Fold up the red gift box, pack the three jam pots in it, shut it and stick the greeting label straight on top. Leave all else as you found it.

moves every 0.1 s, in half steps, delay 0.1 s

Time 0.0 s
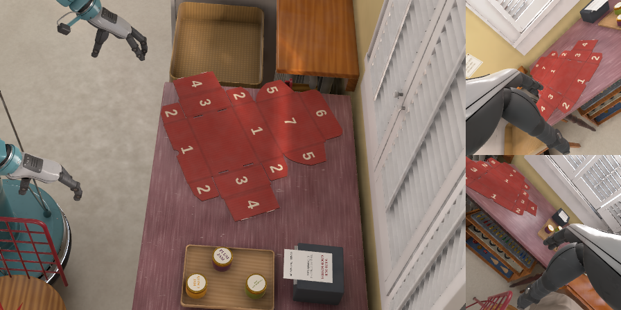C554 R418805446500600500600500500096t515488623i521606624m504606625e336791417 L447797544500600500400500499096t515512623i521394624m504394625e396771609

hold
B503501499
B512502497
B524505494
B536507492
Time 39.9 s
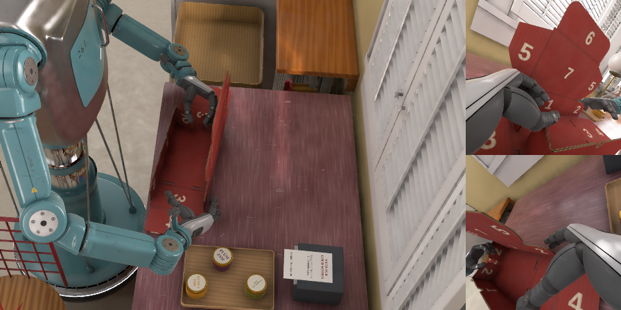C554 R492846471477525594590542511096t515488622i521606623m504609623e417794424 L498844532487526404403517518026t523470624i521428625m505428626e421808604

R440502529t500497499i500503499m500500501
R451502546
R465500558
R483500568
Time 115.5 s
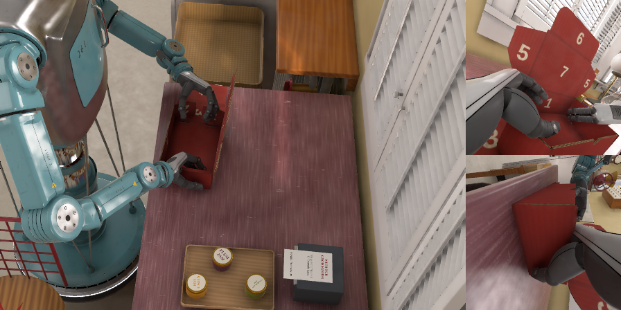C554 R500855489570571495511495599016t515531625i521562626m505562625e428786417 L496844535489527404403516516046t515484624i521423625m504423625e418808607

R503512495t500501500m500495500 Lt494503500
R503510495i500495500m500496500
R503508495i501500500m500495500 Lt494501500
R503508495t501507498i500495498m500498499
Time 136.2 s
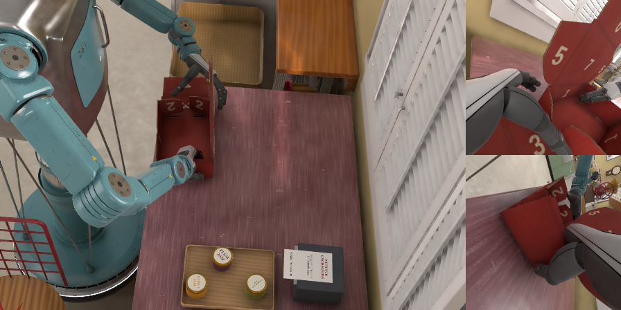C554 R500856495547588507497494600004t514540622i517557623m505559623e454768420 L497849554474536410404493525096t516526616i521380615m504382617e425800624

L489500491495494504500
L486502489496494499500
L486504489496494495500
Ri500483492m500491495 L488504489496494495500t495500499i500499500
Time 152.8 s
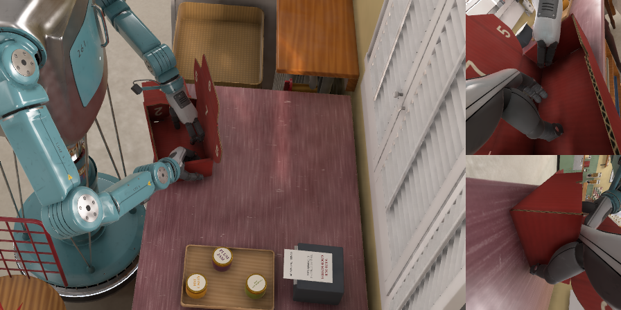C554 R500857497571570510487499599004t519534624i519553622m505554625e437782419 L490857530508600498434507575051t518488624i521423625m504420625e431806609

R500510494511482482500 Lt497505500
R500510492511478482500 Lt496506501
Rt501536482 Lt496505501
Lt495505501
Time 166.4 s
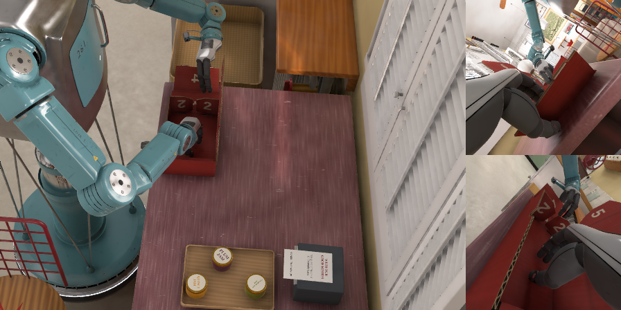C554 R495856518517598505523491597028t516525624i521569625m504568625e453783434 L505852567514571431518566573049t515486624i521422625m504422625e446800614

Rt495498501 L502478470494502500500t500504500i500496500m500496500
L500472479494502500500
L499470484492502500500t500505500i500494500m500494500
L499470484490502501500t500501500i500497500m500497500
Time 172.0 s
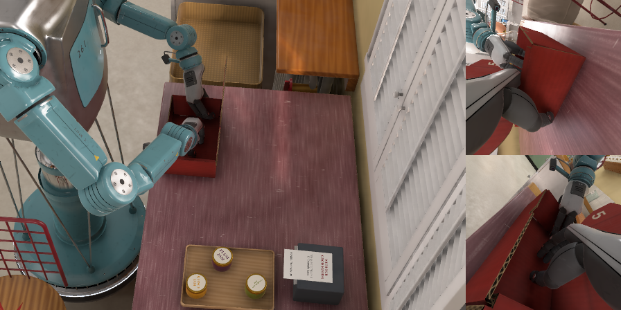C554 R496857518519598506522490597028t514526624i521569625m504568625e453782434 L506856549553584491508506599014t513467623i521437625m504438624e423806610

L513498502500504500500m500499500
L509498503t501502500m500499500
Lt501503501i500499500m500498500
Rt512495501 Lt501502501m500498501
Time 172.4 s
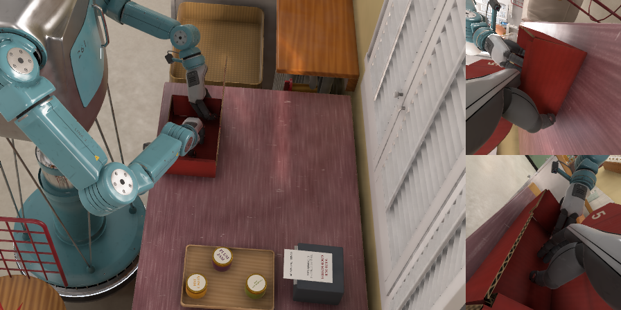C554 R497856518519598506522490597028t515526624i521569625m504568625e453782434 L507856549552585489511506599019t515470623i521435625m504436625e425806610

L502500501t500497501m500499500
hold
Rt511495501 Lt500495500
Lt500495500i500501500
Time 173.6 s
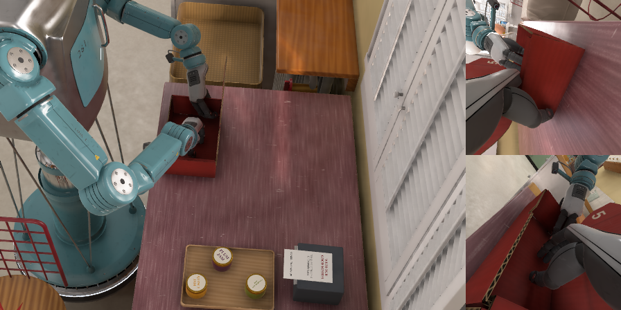C554 R496856518519598506522490597029t515524624i521569625m504568625e453782434 L508856550552585490510505599003t515459622i522441624m505440623e425806611

Rt510497501
Rt509497501
hold
Rt509498501
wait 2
L498498492498502486500t505476488i500514494m500506497
L495500491498502471500t504479490i500512495
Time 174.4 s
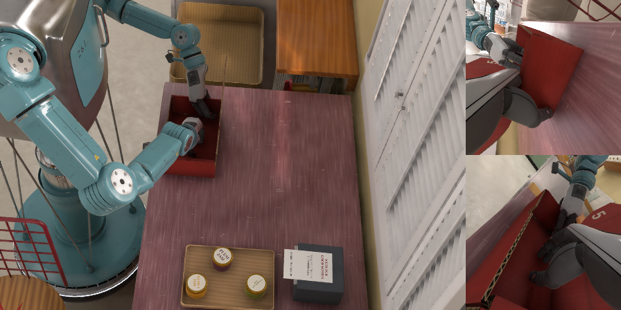C554 R496856518519598505522490597029t515525624i521569625m504568625e453782434 L508856550553584490510505599003t515459622i520441624m505440624e424806611

L491500492496500466500t504481492i500511496m500504498
Rt508498500 L492502494496502466500t502482492i500509497
L490508495498502471500t500482492i500507498m500502499
Rt508498501 L491514497497502478500t497482493i500504499m500501500e478500504
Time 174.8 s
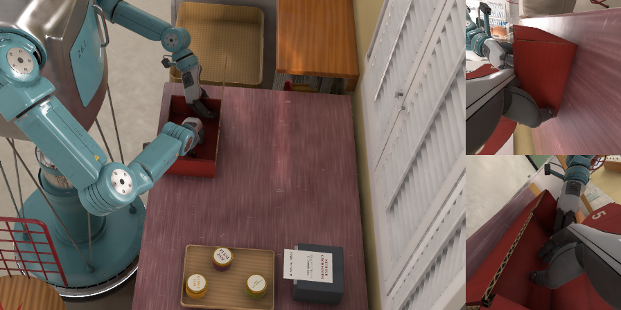C554 R496857518519598506522490597028t515525624i521569625m504568625e453782434 L508855550569572489511505599004t519462624i520443623m505442623e418806612

L491520497499504484500t498482493i500506498
L491524497
Rt508498501 L491526497
L491530497t499483493m500501499
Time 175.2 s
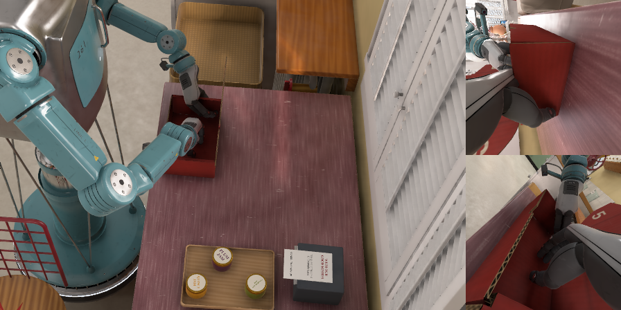C554 R496856518519598506522490597028t515526624i521569625m504568625e453782434 L508855550571570491509504600005t519462624i521442624m504441623e417806610

hold
Li500506498
Lt499484494
hold
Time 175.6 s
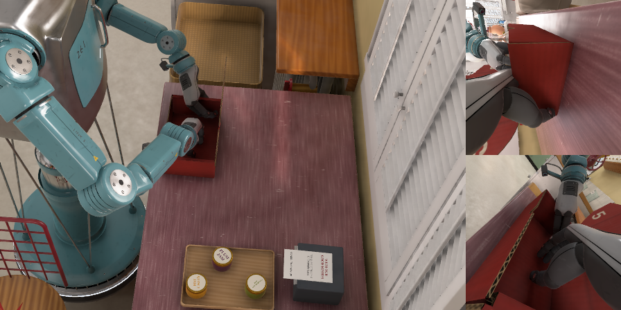C554 R496857518519598506522490597027t514526624i521569625m504568625e453782434 L508855550571570491509503600005t518461623i521442624m504441623e417807610

hold
Rt508497501 Lt500492497i500503499m500501500
Lt501500500i499500500m500501500
Lt500501500i500499500m500499500
Lt500501500i500498500m500498500
Lt500501500i500497500m500497500
Lt500502500i500497500m500496500
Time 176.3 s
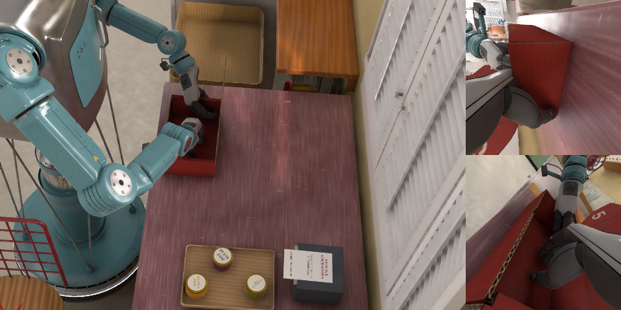C554 R496857518519598506522490597028t514526624i521569625m504568625e453782434 L508855550571570491509504600010t518464624i521440624m504439623e417807610

Lt499512500i500491501m500491501
Lt497514500
Lt497511500m500495501
Lt498504500i500497500m500498501
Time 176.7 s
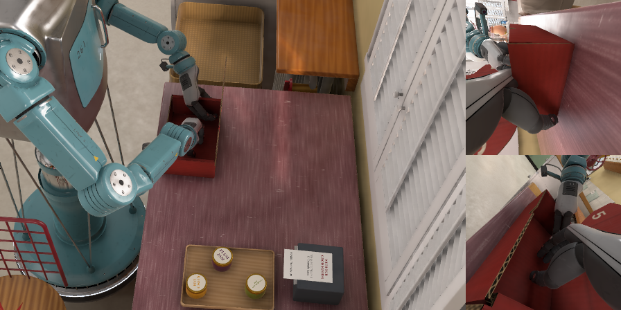C554 R496857518519598506522490597028t514526624i521569625m504568625e453782434 L508855549571570490509505599030t516477624i521432625m504431624e417806611

L492518500i500497501m500498501
L492504500500508487500
R491498497t507497501 L487484500502506491500t500505500i500494500m500494500
R488462493501498502500 L479464498503502495500
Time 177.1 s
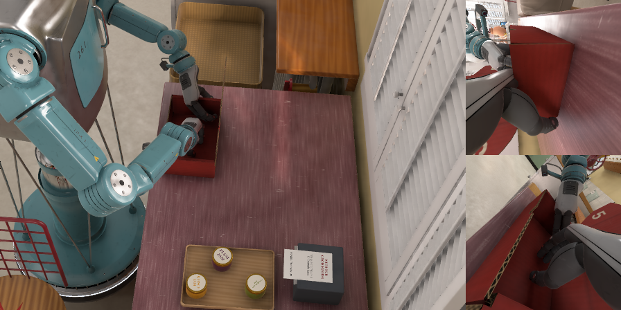C554 R495856518518598505522491597027t517526624i521569625m504568625e453782433 L507854550570570490511503599035t515478624i521428626m504428625e416806611

R491424492 L472440498501496504500
R493406490502498501500t497501500 L467428502501488518500e464500477
R491416476501508504500t495496499i500506500m500506500 L469424514495478533500t500495500i500504500m500505500e472504471
R489432455502526508500t495490499i500511500m500512500 L472424525486470544500m500505500e488506474
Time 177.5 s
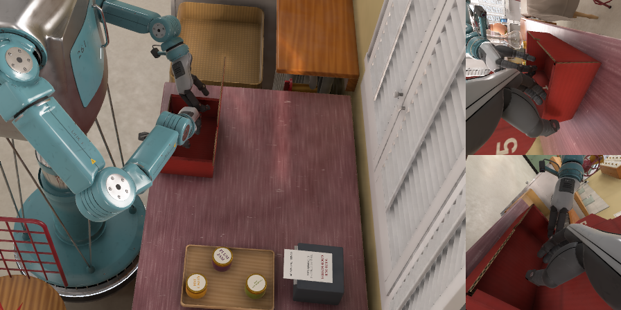C554 R493839515517598506523490597031t518523625i521570625m504569625e452776425 L500840551561579495502505600041t515481624i521425625m504425625e410807608

R485450429502544512500t497485499i500516500m500516500 L479432535476460551500i500504500e502506479
R483466409502558514500t498485500i500514500m500515500 L490446545471452555500t500497500i500504500m500505500e512502492
R487482395502560514500 L499458552467448556500t500497500i500504500e520498511
R492494390502554512500i500504500 L502462556466448554500
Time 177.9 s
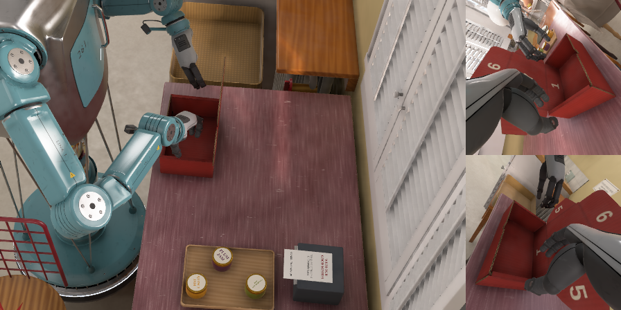C554 R490831497509600503558492581065t515507624i521587625m504587625e439773412 L496829559529595492466519592030t515476624i521431625m504431625e412807607

R498500388503544510500 L504462555466448554500t500493499i500504499m500502499
R502502389502538506500 L502462554466446554500t500500501i500501500m500501500
R504506388502532506500 L502464556466446554500t500495499i500503499m500502499
R504508388501528504500 L500466556466446554500t501487496i500509498m500505499e517494522
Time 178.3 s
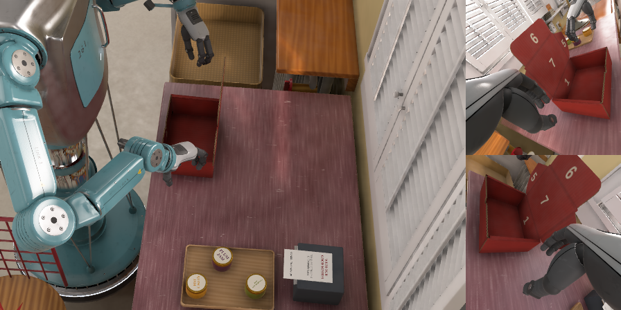C554 R490831473505600503579495561068t515505624i521588625m504588625e425765402 L495820571498596472427517566024t515473624i521433625m504433625e416808606

R508510387501526504500 L501474544475458543500t500501500i500499501m500499501e512492528
R508510389501522504500 L499488523488480522500
R510510386501518502500
R512512386498514501500 L499502498500500500500
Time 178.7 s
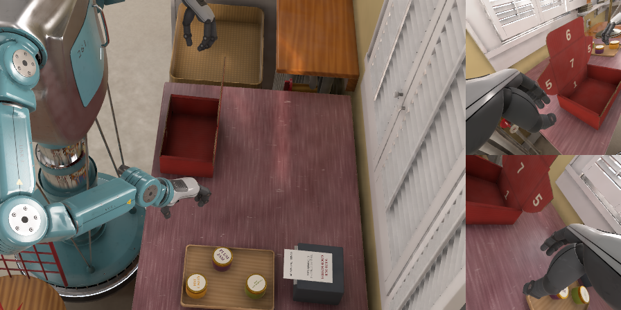C554 R491833452503600503588496548068t515505624i521588625m504588625e418758397 L495816576486590459413508549023t515472624i521434625m504433625e417806610

R512512388498512501500
R513512390500510500500
R513514390500510500500 L500500500
R513514390500510500500
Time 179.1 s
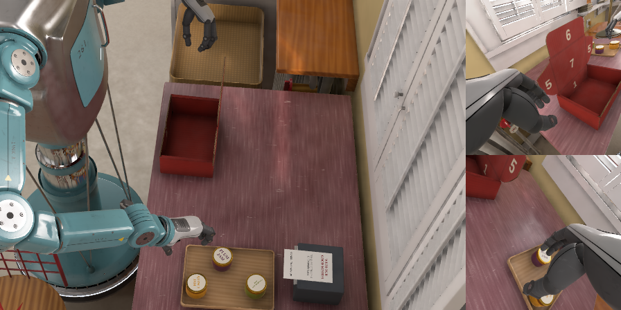C554 R494836425503600503592496539068t515505624i521588625m504588625e413750395 L495817576486590459413509549026t515473624i521433626m504433626e417807610

R511510413500506500500
R506504457
hold
hold
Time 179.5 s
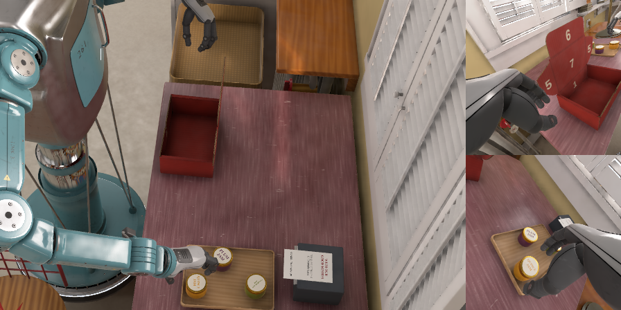C554 R495837414503600503593496537068t515505624i521588625m504588625e413750395 L495816576486590459413509549026t515473624i521433626m504433626e417807610

hold
R500500500
hold
R509514502499502502500t500501500i500499500
R522536504495504506500t501506500i500496500m500498500
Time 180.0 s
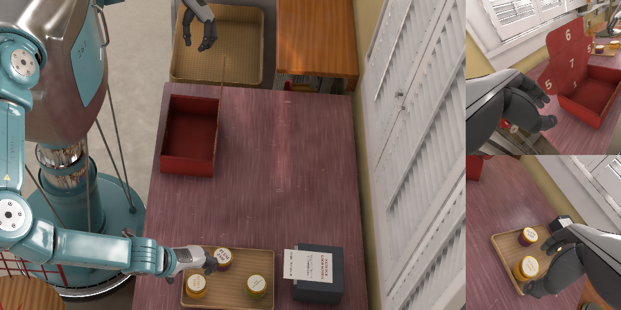C554 R495837414503600502593497537068t515505624i521588625m504588625e414751395 L495816576486590459413509549026t515473624i521433626m504433626e417806610

R528552504495504506500t500502500i500497500e542532515
R522556504t500503500i500497500
R513552502t500511500i500492500m500496500
R504550501t500502500i500498500m500499500 L500500500
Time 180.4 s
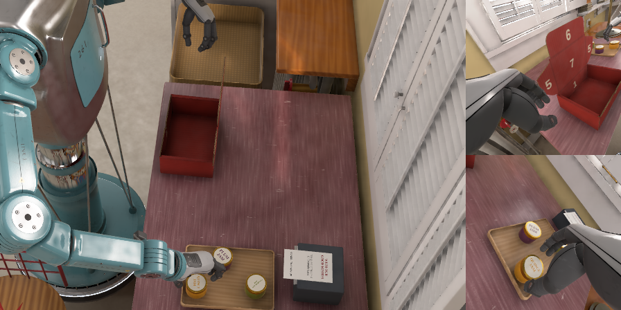C554 R500847415500600500594500535062t515509625i521584625m504586625e422758398 L495817576486590459413509549026t515473624i521433626m504433626e417807610

R502538499t500499500i500501500m500499500
Ri500504500
R499504498
hold
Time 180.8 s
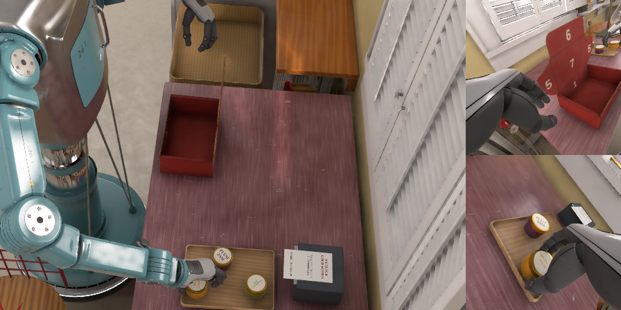C554 R501854415500600500594500535059t515510625i521584625m504585625e423761400 L495817576486590459413509549026t515473624i521433626m504433626e417807610

Rt500505500i500494500m500495500
Rt500511500i500488500m500489500
Rt500512500i500488500m500488500
Rt500501500i500499500m501500500
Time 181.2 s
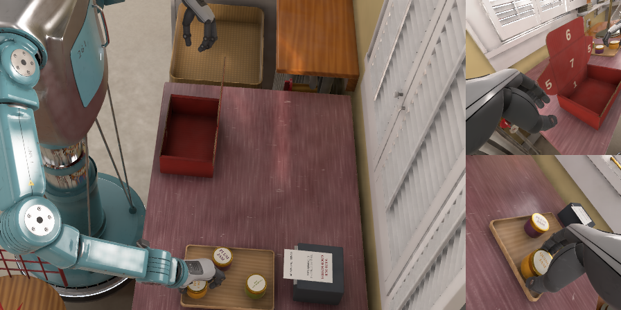C554 R501854414500600500594500535044t515517625i521575625m504575625e423761400 L495817576486590459413509549026t515473624i521433626m504433626e417807610

Rt501506499i500497499m500501500
Rt501513497i500492498m500500499
Rt502519496i500488498m500495499
Rt501516497
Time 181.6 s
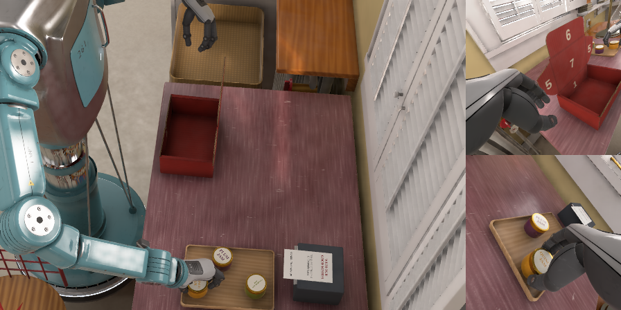C554 R501854414500600500594500535042t515519624i521576625m504576625e423761400 L495817576486590459413509549026t515473624i521433626m504433626e417807610

Rt502518496i499484497m500494499
hold
Ri499484497
Rt502519496
hold
R500494500
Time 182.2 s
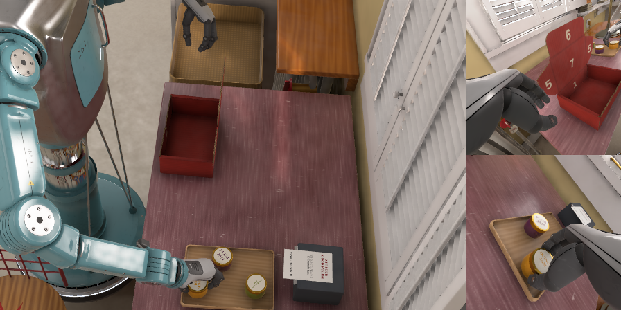C554 R501854414500600500594500535040t515519624i521575625m504574624e423761400 L495817576486590459413509549026t515473624i521433626m504433626e417807610

R498466501
R494438502
R490430516
R486440538500498500500
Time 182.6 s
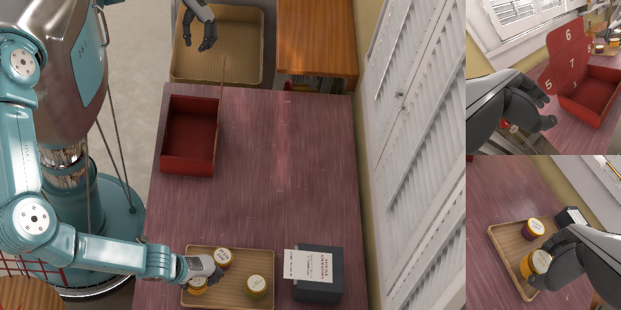C554 R500845415500600500594500535039t515520624i522575625m504573624e419755397 L495817576486590459413509549026t515473624i521433626m504433626e417807610

R482456566500494500500
R477470590500492500500
R475476604500492500500
R475480610501492502500
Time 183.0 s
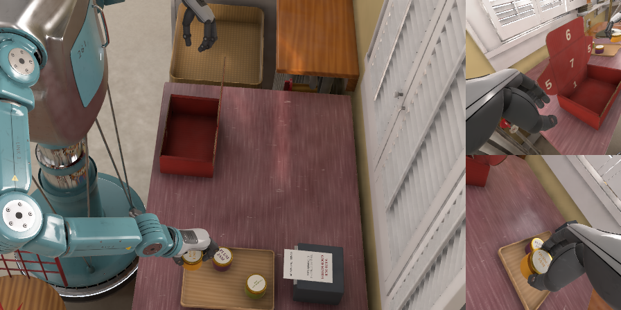C554 R496836430500600499592500539039t515520624i522575625m504573624e417752395 L495817576486590459413509549026t515473624i521433626m504433626e417807610

R479482611502492499500
R481484610502490499500
R483486610500490500500
R487486610500490500500e540538521
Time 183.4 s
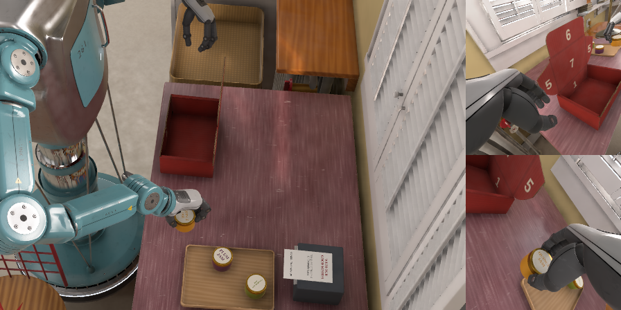C554 R491833453500600500589500545039t515520624i522575625m504573624e420758398 L495817576486590459413509549026t515473624i521433626m504433626e417807610

R492490611502488501500
R496494612502488501500
R499498613500488500500
R503498614500490500500
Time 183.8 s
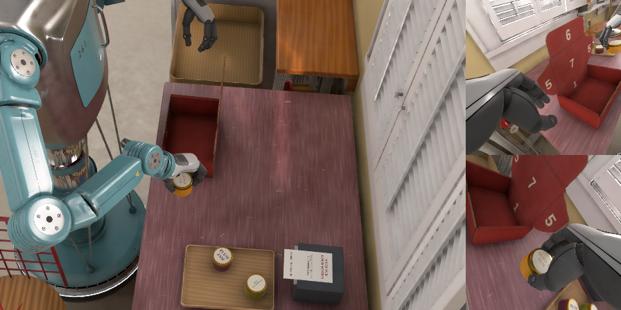C554 R490831477500600500585500552039t515520624i522575625m504573624e431769406 L495817576486590459413509549026t515473624i521433626m504433626e418807610

R505500613500492500500
R507502613500492500500
R507504613e561546584
R511506614e556540590
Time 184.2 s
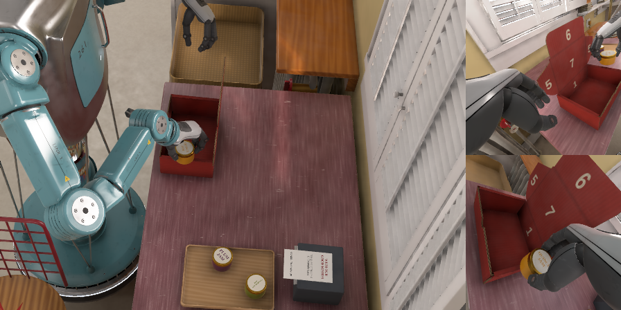C554 R491831501499600500582501557039t515520624i522575625m504573624e444780422 L495817576486590459413509549026t515473624i521433626m504433626e418807610

R513506613e550536596
R513506611e543532600
R511512605e533526597
R509520593
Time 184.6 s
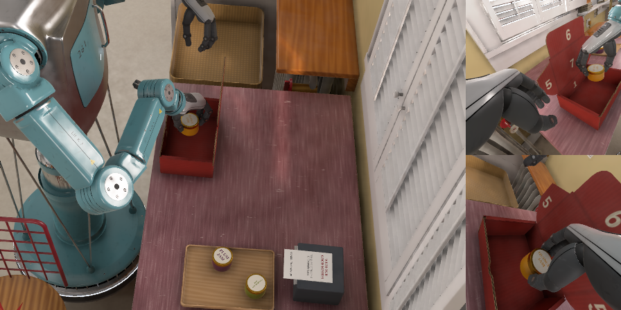C554 R493833525499600500582501557039t515520624i522575625m504573624e454787443 L495817576486590459413509549026t515473624i521433626m504433626e417807610

R506538569
R504556543t503519496
R502570520
R502572506
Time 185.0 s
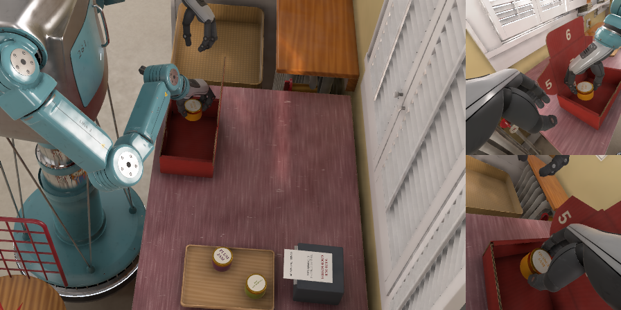C554 R495842538499600500582501557039t515520624i522575625m504573624e453792454 L495817576486590459413509549026t515473624i521433626m504433626e417807610

R500560500
R499542498t502514498i499488498m500498500
R499522498t501505500i500496500m500499500
Rt500499500i500501500m500501500
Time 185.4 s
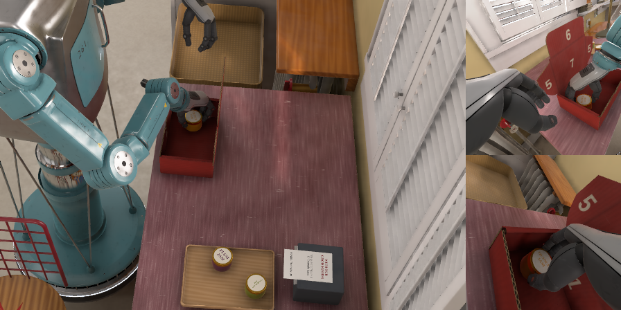C554 R495854538500600500582500557040t515519624i521575625m504573624e450794456 L495817576486590459413509549026t515473624i521433626m504433626e417807610

Ri500502500m500502500
Rt500499500i500502500m500503500
Rt500498500i500502500m500503500
Rt500494500i500506500m500506500
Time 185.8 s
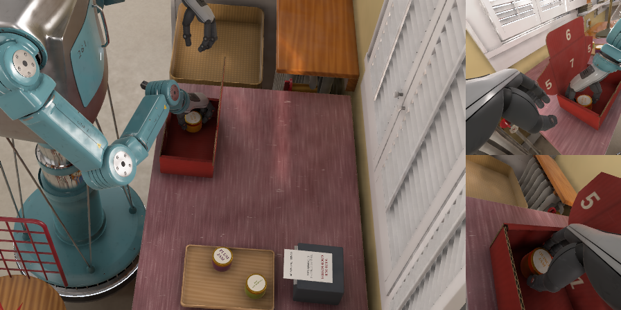C554 R495854538500600500582500557044t515517624i522577625m504575624e450794456 L495817576486590459413509549026t515473624i521433626m504433626e417807610

R500500500t500491500i500509500m500509501
Ri500506500
Rt500496500
Rm500502500
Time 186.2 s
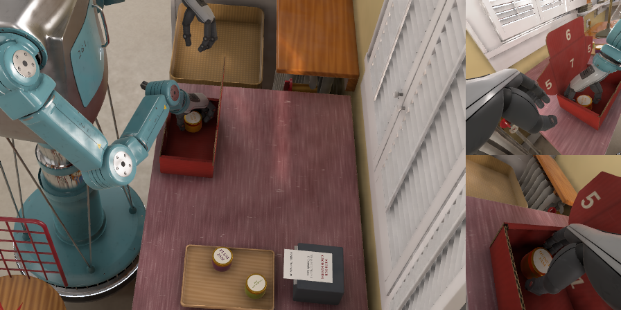C554 R495854538500600500582500557061t515509624i522585625m504584625e450794456 L495817576486590459413509549026t515473624i521433626m504433626e417807610

hold
hold
hold
Ri499500500
hold
hold
R498500501
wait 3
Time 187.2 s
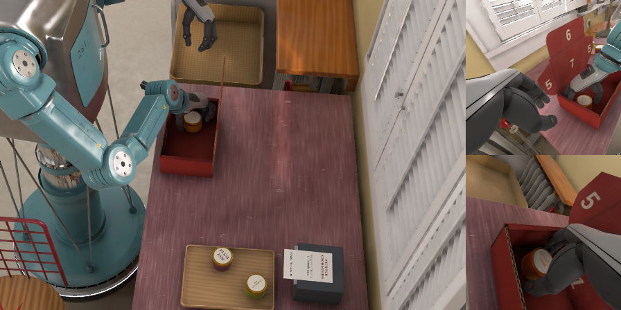C554 R495854538500600500582500557062t515508624i521585625m504585625e450794456 L495817576486590459413509549026t515473624i521433626m504433626e417807610

R500452500e519484488
R501410496t500497500i500503500m500503500
R499406477
R495428456
